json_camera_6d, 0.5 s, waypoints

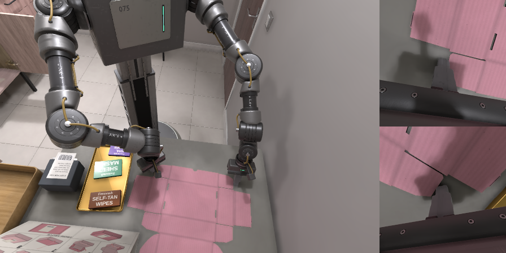R -171 196 904, -11 58 81, -79 45 -43, 0. L 211 257 901, -11 83 55, -99 -13 1, 0. Base. Camera 874, 9 -58 -81
{"right": {"position": [-0.171, 0.196, 0.904], "rotation": [0.609, 0.682, -0.404, -0.785, 0.449, -0.426], "gripper": 0.000}, "left": {"position": [0.211, 0.257, 0.901], "rotation": [-0.079, 0.542, -0.836, -0.991, -0.131, 0.008], "gripper": 0.000}, "base": [0.000, 0.000, 0.000]}

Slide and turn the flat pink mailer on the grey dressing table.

{"right": {"position": [-0.181, 0.199, 0.902], "rotation": [0.644, 0.659, -0.389, -0.758, 0.480, -0.442], "gripper": 0.000}, "left": {"position": [0.199, 0.224, 0.924], "rotation": [0.030, 0.581, -0.813, -0.997, -0.044, -0.069], "gripper": 0.000}, "base": [0.000, 0.000, 0.000]}
